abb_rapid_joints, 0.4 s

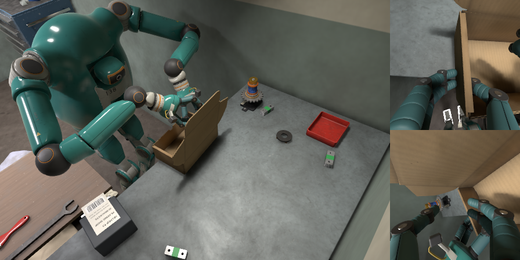R joints 63 49 -50 117 -136 57 33, 531 -18 981, 59 55 -59, -40 -44 -80, 52, tips 0 -38 146, 12 32 147, -12 31 147. L joints 68 42 -62 113 -136 77 -21, 494 38 879, 47 -22 -86, -23 -96 12, 8, tips 0 21 145, 12 -4 146, -12 -3 146. Torso joints 473. Base. Camera 896 -593 1614, -38 57 -72, 88 46 -10
T_ROB_R: MoveAbsJ [62.9,49.1,-49.6,117.0,-136.1,56.5,33.0], vmax, fine, tool0;
T_ROB_R: g_MoveTo 52.3;
T_ROB_R: Set_thumb [0.0,-38.0,145.5];
T_ROB_R: Set_index [11.5,31.8,146.9];
T_ROB_R: Set_middle [-11.5,31.0,146.7];
T_ROB_L: MoveAbsJ [67.7,42.2,-61.6,112.7,-135.8,77.3,-20.6], vmax, fine, tool0;
T_ROB_L: g_MoveTo 7.5;
T_ROB_L: Set_thumb [0.0,21.0,145.0];
T_ROB_L: Set_index [11.5,-4.3,145.7];
T_ROB_L: Set_middle [-11.5,-2.9,145.8];
Set_torso [473.4];
Set_base [0.0,0.0,0.0];

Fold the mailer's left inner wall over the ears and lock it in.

T_ROB_R: MoveAbsJ [63.9,39.7,-51.6,110.3,-144.7,55.8,38.1], vmax, fine, tool0;
T_ROB_R: g_MoveTo 36.8;
T_ROB_R: Set_thumb [0.0,-30.0,145.5];
T_ROB_R: Set_index [11.5,22.8,146.9];
T_ROB_R: Set_middle [-11.5,23.1,146.7];
T_ROB_L: MoveAbsJ [68.3,42.5,-62.4,112.7,-135.6,76.8,-20.0], vmax, fine, tool0;
T_ROB_L: g_MoveTo 3.9;
T_ROB_L: Set_thumb [0.0,18.8,144.1];
T_ROB_L: Set_index [11.5,-3.5,145.7];
T_ROB_L: Set_middle [-11.5,-1.4,145.8];
Set_base [0.0,0.1,0.0];
